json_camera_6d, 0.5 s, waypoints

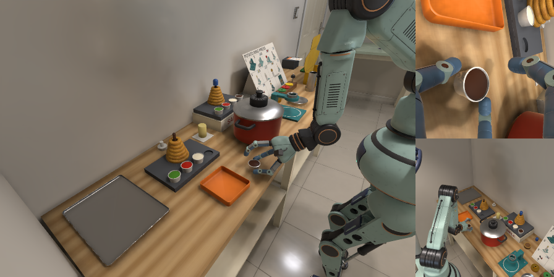R 167 82 774, -77 43 47, -14 -84 53, 64, tips 0 -40 146, 35 20 146, -35 20 147. Base. Camera 545, -5 -83 -55
{"arm": {"position": [0.167, 0.082, 0.774], "rotation": [-0.621, -0.338, -0.707, -0.143, -0.838, 0.526], "gripper": 0.064, "thumb": [0.000, -0.040, 0.146], "index": [0.035, 0.020, 0.146], "middle": [-0.035, 0.020, 0.147]}, "base": [0.000, 0.000, 0.000]}

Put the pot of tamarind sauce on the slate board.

{"arm": {"position": [0.166, 0.083, 0.775], "rotation": [-0.621, -0.338, -0.707, -0.143, -0.838, 0.526], "gripper": 0.042, "thumb": [0.000, -0.028, 0.146], "index": [0.025, 0.014, 0.146], "middle": [-0.024, 0.014, 0.147]}, "base": [0.000, 0.000, 0.000]}
